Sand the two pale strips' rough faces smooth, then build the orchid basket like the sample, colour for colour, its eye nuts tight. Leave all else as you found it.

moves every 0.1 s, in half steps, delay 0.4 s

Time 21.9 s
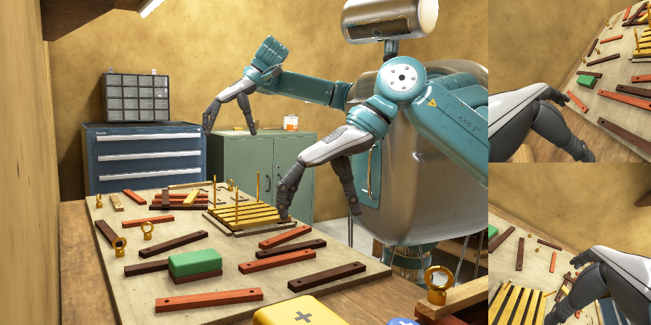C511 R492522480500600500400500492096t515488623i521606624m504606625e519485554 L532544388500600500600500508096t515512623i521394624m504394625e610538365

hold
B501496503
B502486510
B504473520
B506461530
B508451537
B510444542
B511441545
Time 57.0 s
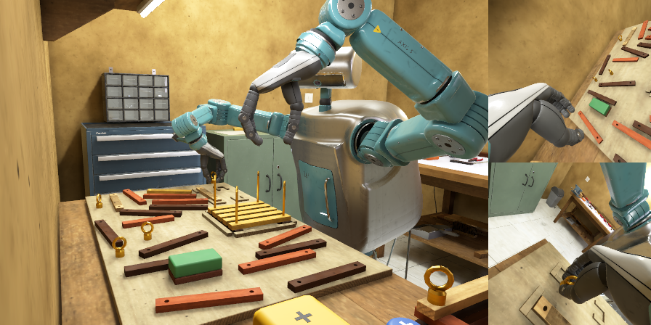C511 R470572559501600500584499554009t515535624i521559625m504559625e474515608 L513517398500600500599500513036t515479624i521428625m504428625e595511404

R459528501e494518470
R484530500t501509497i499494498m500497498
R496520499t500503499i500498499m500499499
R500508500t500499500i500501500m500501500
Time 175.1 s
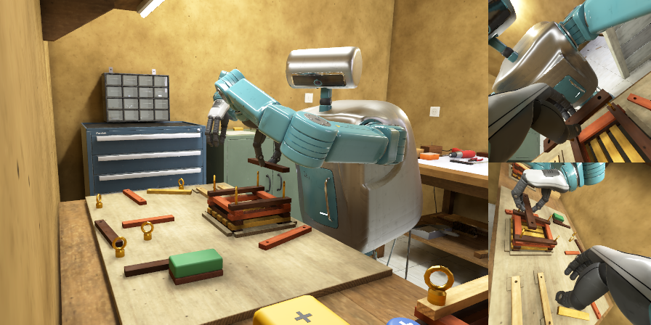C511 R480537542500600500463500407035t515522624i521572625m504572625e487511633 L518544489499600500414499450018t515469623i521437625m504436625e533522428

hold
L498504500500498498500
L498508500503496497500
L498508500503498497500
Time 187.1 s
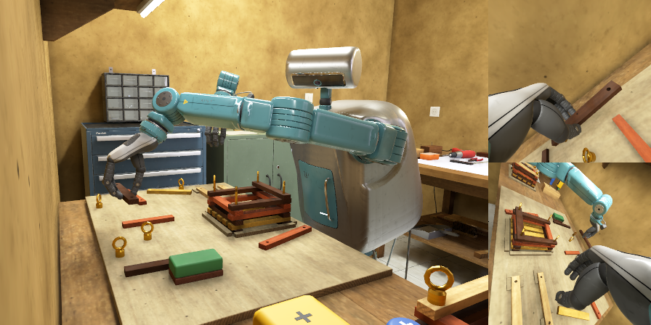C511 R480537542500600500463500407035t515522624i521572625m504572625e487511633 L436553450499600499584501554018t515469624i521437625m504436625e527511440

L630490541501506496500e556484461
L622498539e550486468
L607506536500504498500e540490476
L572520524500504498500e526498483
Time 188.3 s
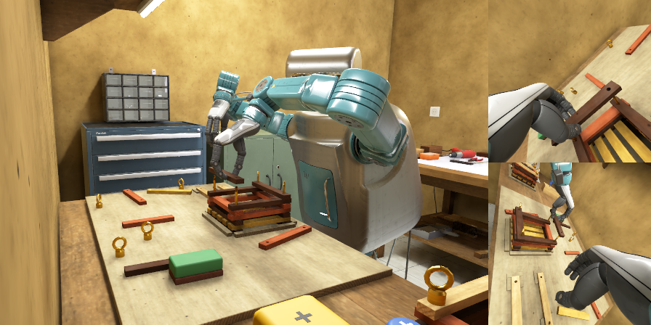C511 R480537542500600500462500407035t515522624i521572625m504572625e487511633 L492547468500600499588501547018t515469624i521437625m504436625e553501418

L500518500
L500512500
hold
hold
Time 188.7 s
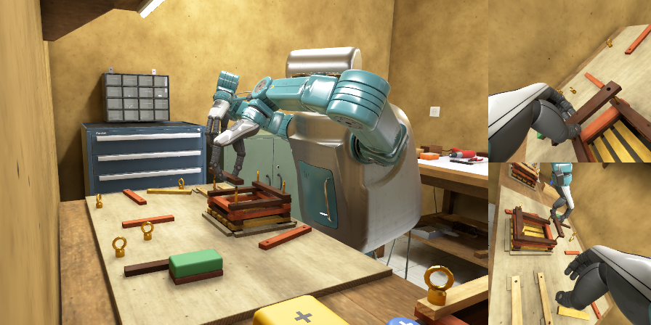C511 R480537542500600500463500407035t515522624i521572625m504572625e487511633 L492548468500600500588499547018t515469624i521437625m504436625e553502418

hold
L500504500
L502510500
L502514500498500500500m501504498
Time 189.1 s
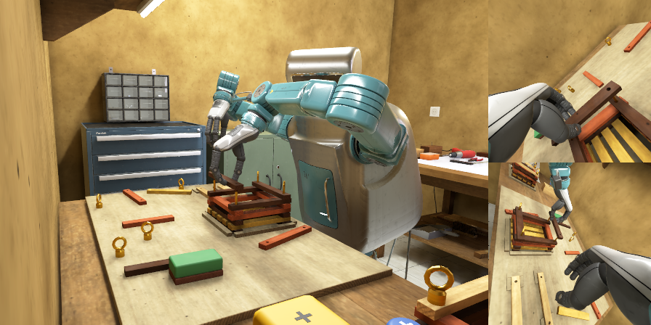C511 R480537542500600500463500407035t515522624i521572625m504572625e487511633 L492551468501600501588499547018t515469624i521437625m504436625e553503417

L500514500
L500510500
hold
L500500500
hold
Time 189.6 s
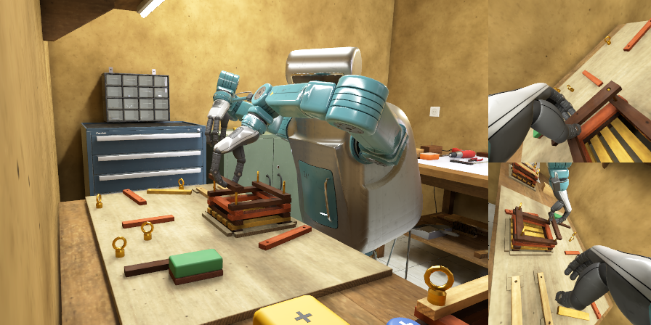C511 R480537542500600500463500407035t515522624i521572625m504572625e487511633 L492552468501600501588499547018t515469624i521437625m504436625e553504417

hold
L498500500498500498500
L498500500495500497500
hold
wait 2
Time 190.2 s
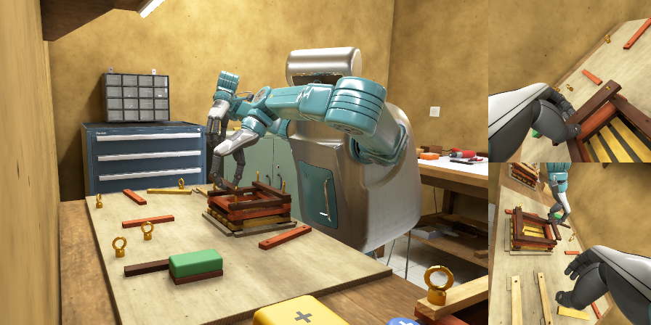C511 R480537542500600500463500407035t515522624i521572625m504572625e487511633 L492553468501600500588499547018t515469624i521437625m505436625e552505417

L500500500497498497500
L500500500495496497500
L498500500495498497500
L500500500
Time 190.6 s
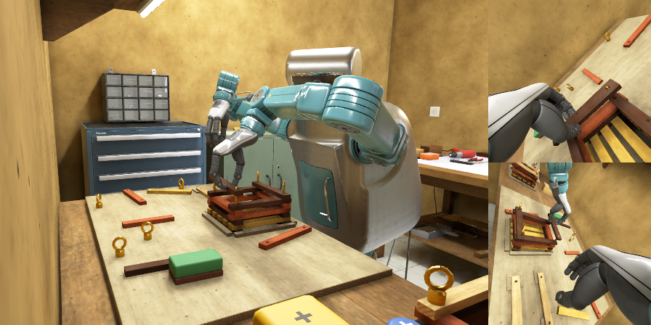C511 R480537542500600500462500407035t515522624i521572625m504572625e487511633 L492554468502600498588499547018t515469624i521437625m505436625e551504418

L500500500500502500500
hold
hold
L500500500505500503500
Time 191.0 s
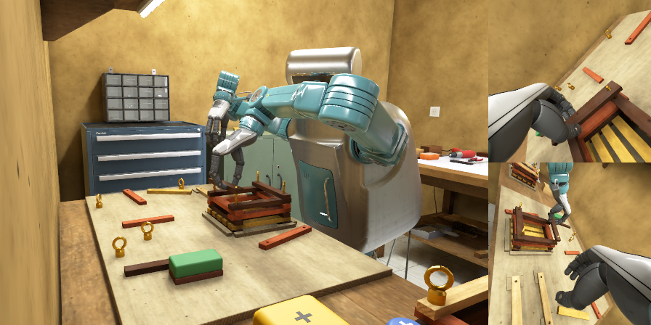C511 R480537542500600500462500407035t515522624i521572625m504572625e487511633 L492554468504600495588499548018t515469624i521437625m505436624e550503419

L502500500511500505500
L502500498509500504500
hold
hold
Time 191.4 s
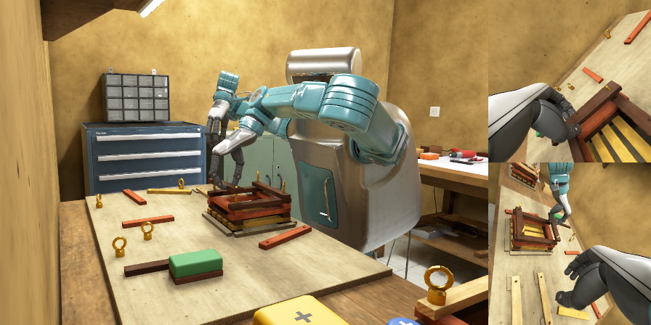C511 R480537542500600500463500407035t515522624i521572625m504572625e487511633 L492554468504600495588499547018t515469624i521437625m505436624e550503419

hold
hold
L500516500502500500500
L500532500
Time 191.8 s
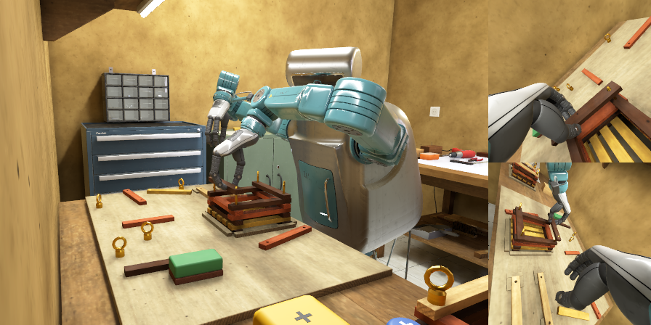C511 R480537542500600500463500407035t515522624i521572625m504572625e487511633 L492554468502600500588498547018t515469624i521437625m505436624e552505417

L500534498502500502500
L498526500t501491497i500506498m500503499
L500516500t500497500i500502500m500501500
Lt500501500i500499500m500499500
Lt500501500i500499500
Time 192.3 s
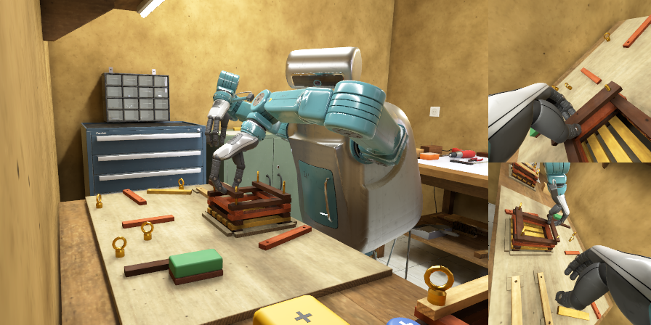C511 R480537542500600500462500407035t515522624i521572625m504572625e487511633 L492557468502600501588498547018t515469624i521437625m505436624e552507417

Lt500502500i500498500m500498500
Lt500502500i500498500m500497500
Lt500503500i500497500m500496500
Lt500504500i500497500m500498500
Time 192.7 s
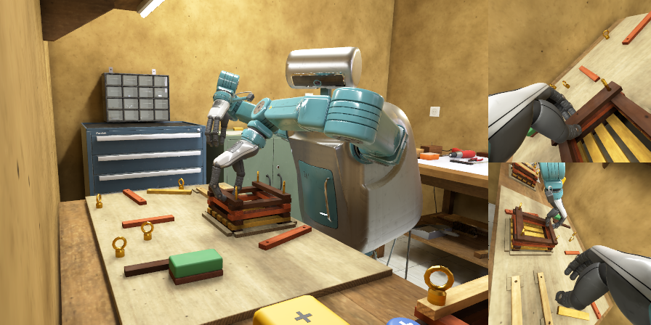C511 R480537542500600500462500407035t515522624i521572625m504572625e487511633 L492560468500600501588499547020t515471624i521436625m505435625e551509416

Lm500499500
R494496499500502500500t500501500 L500492500t500504500i500496500m500497500
R476486497500506500500t501505500i500498500m500499500 L500468500500502500500t501504500e508480502
R451480491500510500500t501500500i500501500m500501500 L500442492500504500500i500497500m499497501e519468496
R421488485500516500500t500499500i499500500m500499500 L501418469500510500500e544470485
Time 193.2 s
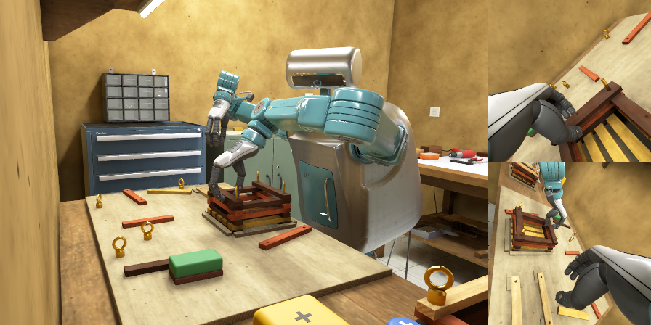C511 R480537542500600500463500407035t515522624i521572625m504572625e487511633 L492561468500600501588499547027t515474624i521432625m505431625e551509416

R398500480500520500500 L503410441500514500500
R386508479500522500500i500499500e478496462 L505422411500516500500
R380512478500522502500 L508442389498518500500
R380518478502522502500 L509460375498518500500
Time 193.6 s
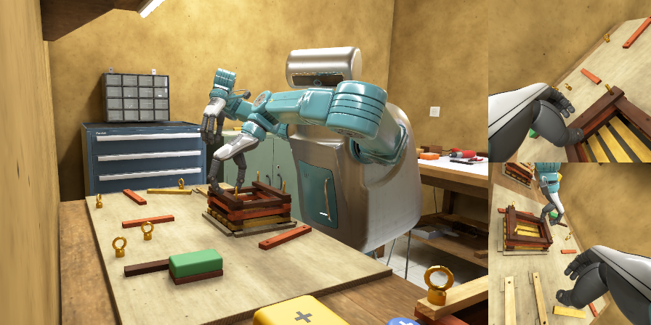C511 R475534541500600500459500409032t515525624i521571625m504572625e486510632 L492554468500600501589499546035t515478624i521428625m504429625e553505416

R380530478502524502500 L508476371500518500500
R384542479500524502500 L508486369500518500500
R391554482500524502500e478516450 L510490371498518502500
R401572484500524502500e480522453 L509496377498518502500e541520491
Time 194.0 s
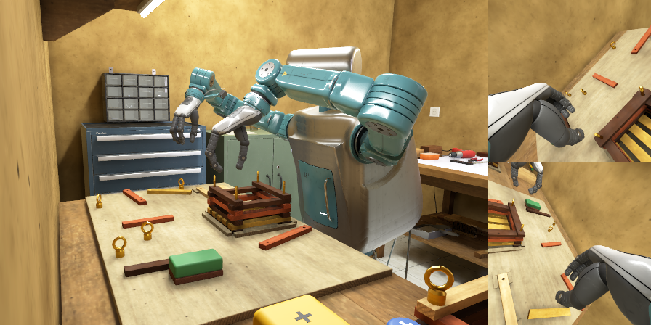C511 R452535536501600500446500416034t515523624i521571625m504571625e481510623 L493538450500600501593499536036t515479624i521428625m504428626e568505409

R415586485500522502500e483530457 L506504389498516500500e529514496
R439596489500520502500 L504514415498512500500
R461594491500520502500 L504520446498508502500
R480580496500516502500 L504514474
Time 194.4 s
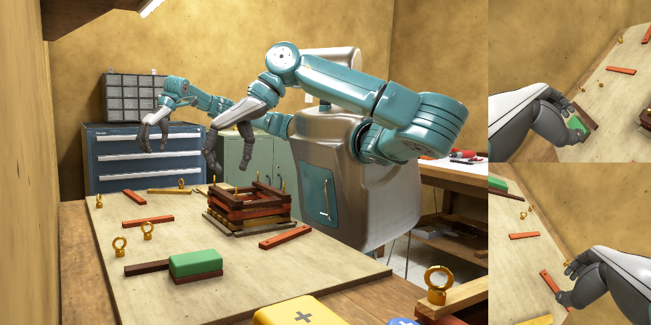C511 R428543532501600500432501427034t515523624i521571625m504571625e476513612 L495534423500600501597500523036t515479624i521428625m504428626e582512404

R492556498500510502500
R498528500
hold
hold
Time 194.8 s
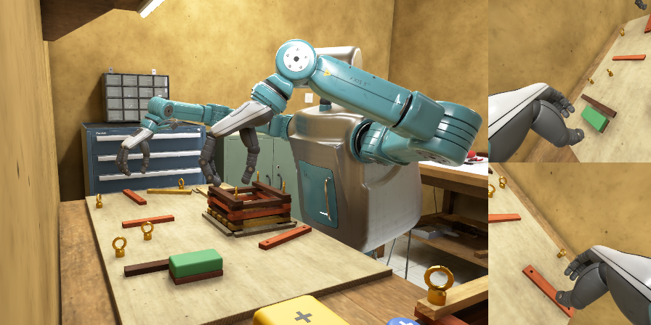C511 R414562529501600500422501438034t515523624i521571625m504571625e473520605 L496536404500600501599500514036t515479624i521428625m504428626e587515403

R502516500
R502532500
R500540500
R500536500t500502500i500498500m500498500
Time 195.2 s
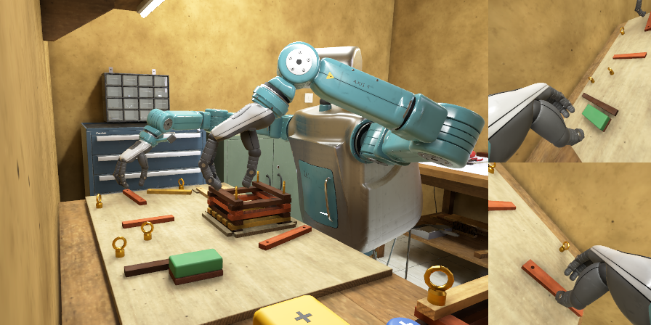C511 R413570529500600500419500442034t515523624i521571625m504571625e472523604 L496537403500600500599500514036t515479624i521428625m504428626e587516403

R500524500t500507500i500493500m500492500
Rt500511500i500489500m500489500
R500502500t500510500i500490500m500490500
R500502500t500502500i500499500m500500499
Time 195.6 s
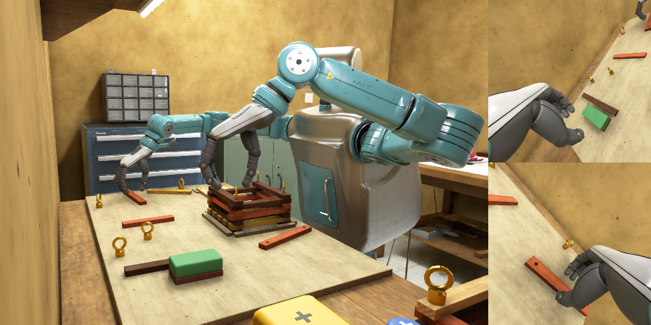C511 R413575529500600500419500441034t515523624i521571625m504571625e472526604 L496537403500600500599500514036t515479624i521428625m504428626e587516403

Rt501508497i500497498m500500498
Rt501514495i499494497m500498498
Rt501512496
Rt501512497i499491498m500495499
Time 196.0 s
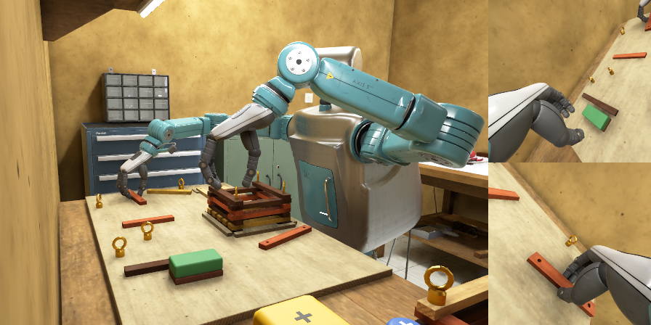C511 R413578529500600500419500441019t515529625i521563626m504563626e472527604 L496537403500600500599500514036t515479624i521428625m504428626e587516403

R500496500
R500476498500498502500e500482502
R502452498500492502500
R515424495500478500500
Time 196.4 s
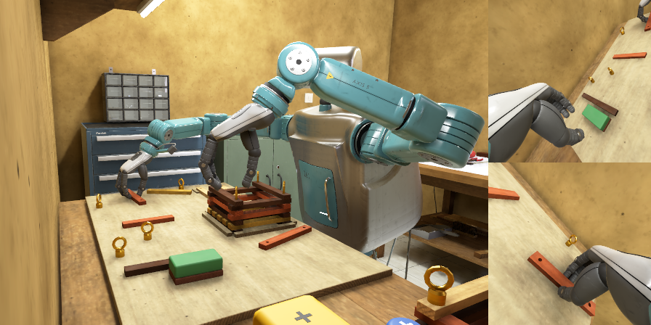C511 R413578529500600500419500441018t515531624i521564625m504564625e472527604 L496537403500600500599500514036t515479624i521428625m504428626e587516403

R531408488500464498500
R556406478500456500500
R577416468500452500500
R592432463500452500500e505472503
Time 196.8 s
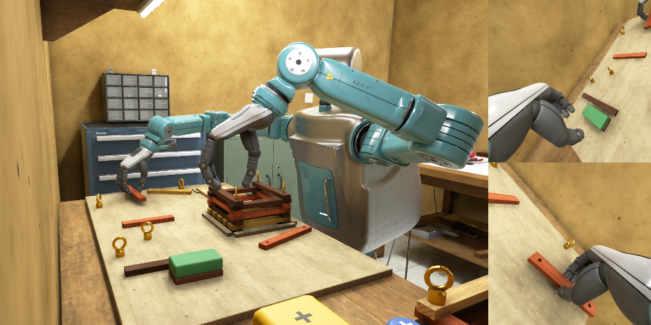C511 R413574529499600500420500440017t515531624i521563625m504563625e472524605 L496537403500600500599500514036t515479624i521428625m504428626e587516403

R603446459500450498500e504476499
R610460457500450498500e501486494
R613470453500450498500e499492487
R615478454500452498500e498490481
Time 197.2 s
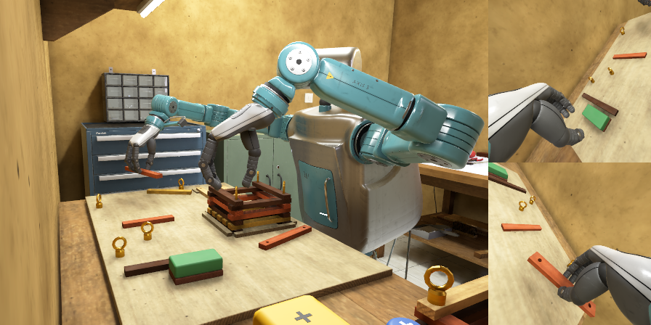C511 R424555525499600500442500419017t515531624i521563625m504563625e473519606 L496537403500600500599500514036t515479624i521428625m504428626e587516403

R617482454500452498500 L500498500
R617488452500450498500
R617494452500450498500
R617496454500450500500
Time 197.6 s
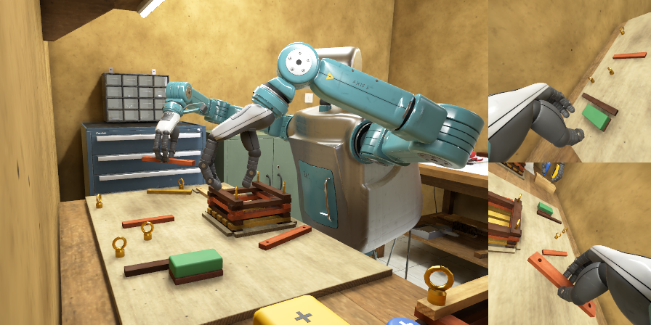C511 R447545516499600500475500403017t515531624i521563625m504563625e474515605 L496537403500600500599500514036t515479624i521428625m504428626e587516403

R614498456500452500500e498494446
R601504459500458498500
R583512465500464498500
R554522479498476498500
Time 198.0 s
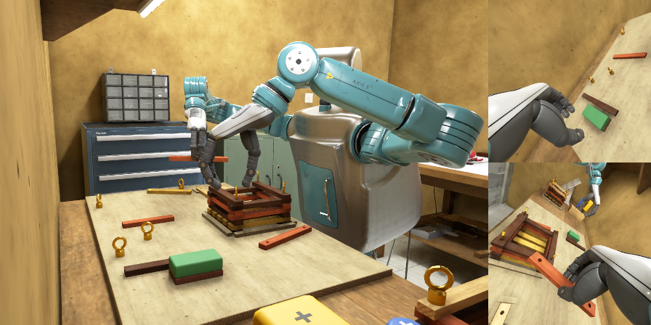C511 R472542506500600500511500401017t515531624i521563625m504563625e473514598 L496537403500600500599500514036t515479624i521428625m504428626e587516403

R524528491498486498500
R507518497
hold
R500500500
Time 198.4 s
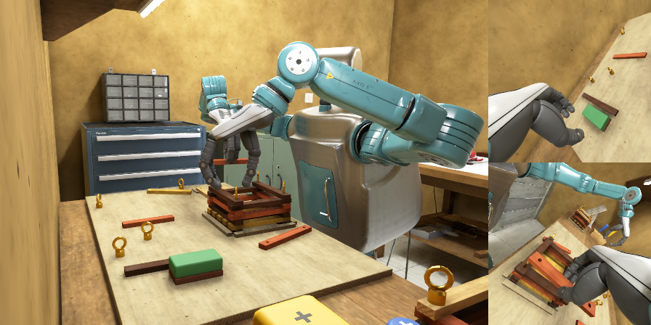C511 R493543497499600501541501409017t515531624i521563625m504563625e472514586 L496537403500600500599500514036t515479624i521428625m504428626e587516403

hold
hold
R498504502500498500500
R498508502498496498500t500512496i500492497
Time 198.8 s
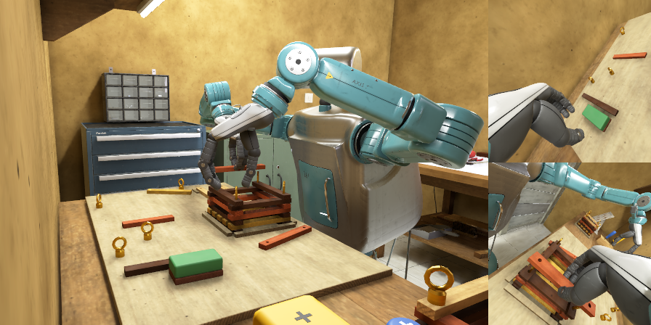C511 R497547496500600500547500412017t515531624i521563625m504563625e472516585 L496537403500600500599500514036t515479624i521428625m504428626e587516403

R498508500
R500508500
R500510500
R500512500
hold
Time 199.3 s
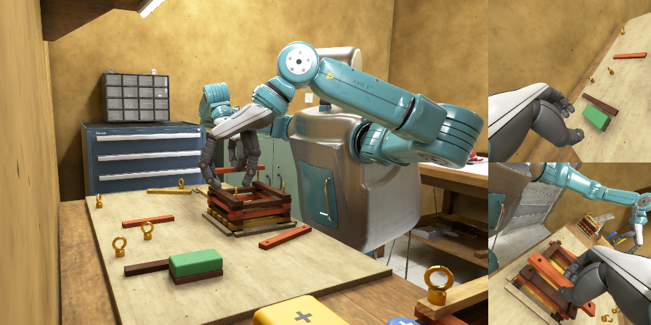C511 R496548496501600499548499412017t515531624i521563625m504563625e472517585 L496537403500600500599500514036t515479624i521428625m504428626e587516403

hold
hold
R500488500
R500480500
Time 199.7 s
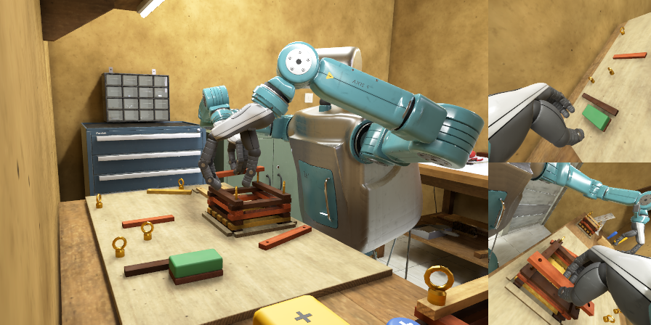C511 R496550496502600499548499412017t514531624i521563625m504563625e472519585 L496537403500600500599500514036t515479624i521428625m504428626e587516403

R502484500
hold
hold
hold
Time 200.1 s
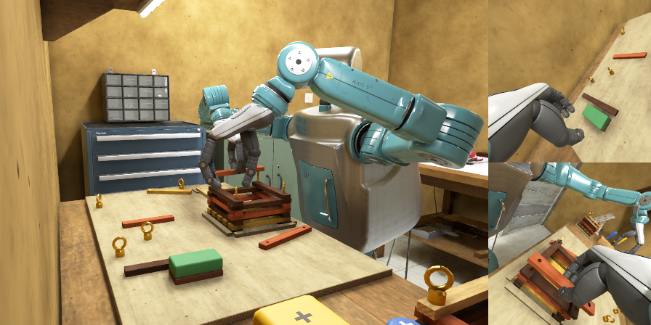C511 R496549496502600499548499412017t514531624i521563625m504563625e472519585 L496537403500600500599500514036t515479624i521428625m504428626e587516403

R500502500497502503500
R500504500497504505500
R500506500497504503500
R500508500
R500510500
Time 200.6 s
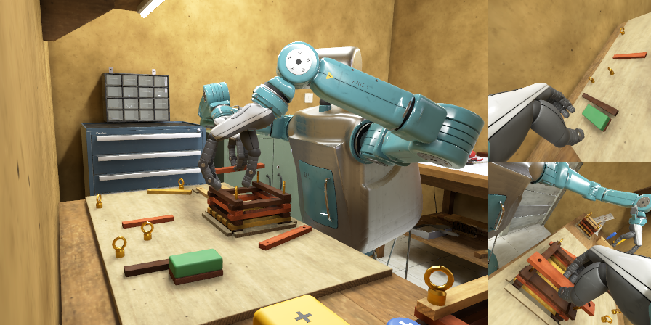C511 R497547496501600499548499412017t514531624i521563625m504563625e472518585 L496537403500600500599500514036t515479624i521428625m504428626e587516403

R500512500
hold
hold
hold
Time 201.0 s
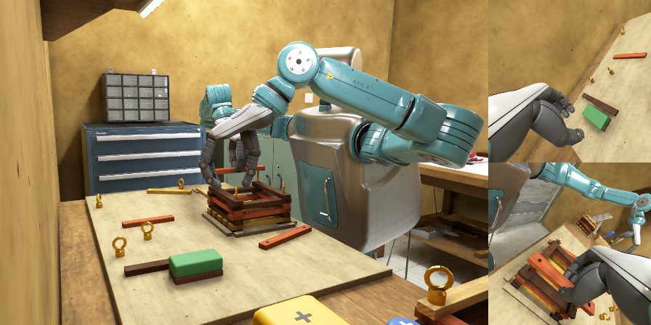C511 R496549496499600497546498411017t514531624i521563625m504563625e472518586 L496537403500600500599500514036t515479624i521428625m504428626e587516403

R502506500e501492504
R502514500502502500500e500498500
R500516500e500502502
R500514500500500500500e500504502
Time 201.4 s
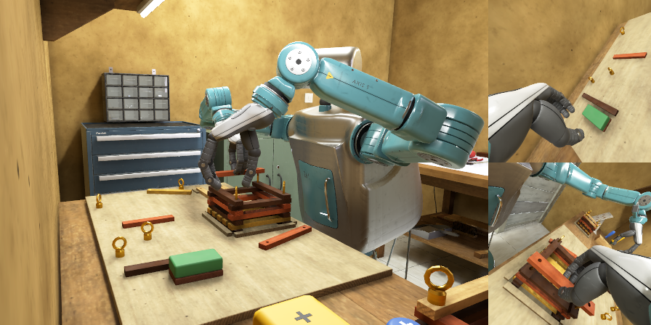C511 R496550496499600497546498411017t514531624i521563625m504563625e472519586 L496537403500600500599500514036t515479624i521428625m504428626e587516403

R500506500e500504502
hold
hold
R500500500
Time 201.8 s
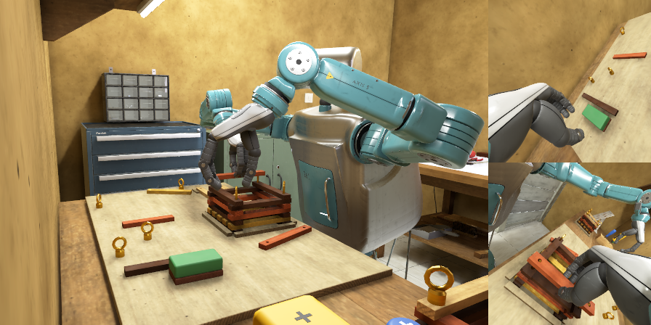C511 R497552496499600498546499411017t514531624i521563625m504563625e472519586 L496537403500600500599500514036t515479624i521428625m504428626e587516403

R500502500
R498516500t502512497
R498526500t502509498i500494499m501497499
R500522500t500503500i500498500m500499500
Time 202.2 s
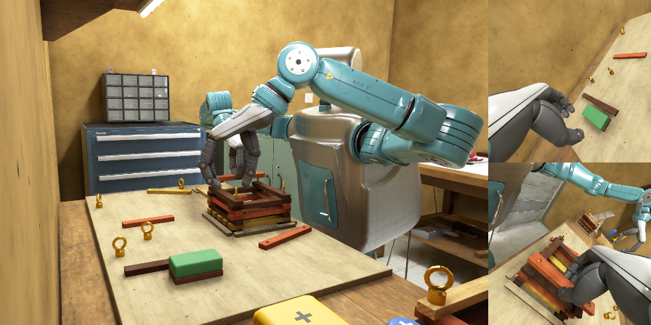C511 R497553496499600498546499411017t514531624i521563625m504563625e471519587 L496537403500600500599500514036t515479624i521428625m504428626e587516403

R500510500t499500500i500501500m500501500
Rt500499500
Rt500498500i500502500m500502500
Ri500502500m500503500
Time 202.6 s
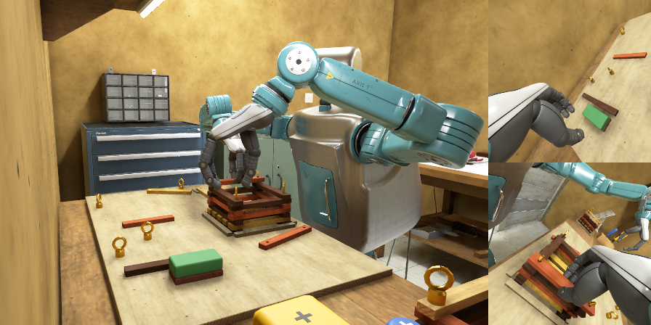C511 R496557496499600498546499411018t515530624i521563625m504563625e471521587 L496537403500600500599500514036t515479624i521428625m504428626e587516403

Rt500497500i500504500m500504500
Rt500497500m500504500
Rt500497500i500503500
R500492500t501497500i500503500m500502500 L503496505500504500500t500499500i500501500m500501500
